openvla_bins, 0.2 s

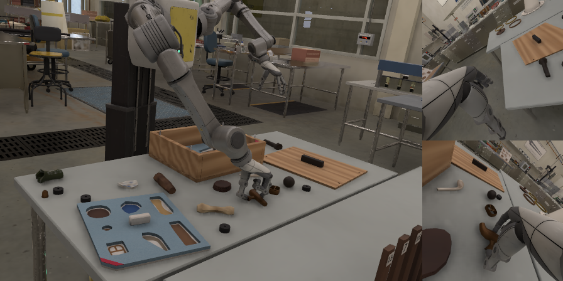R 134 180 1227, -7 95 31, 93 -5 36, 27, tips 15 21 124, 17 81 127, 7 48 68, -12 47 60. L 301 -256 1978, -10 95 29, -89 -22 40, 104, tips 9 10 133, 25 -112 135, 6 -113 135, -11 -113 131. Base. Camera 529, 10 -95 -30

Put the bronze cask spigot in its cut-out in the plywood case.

128 120 126 128 128 128 31 128 128 128 128 128 128 128 128 128 128 128 128 128 128 128 128 128 128 255 128 128 128 128 128 128 128 128 128 128 128 128 128 128 128
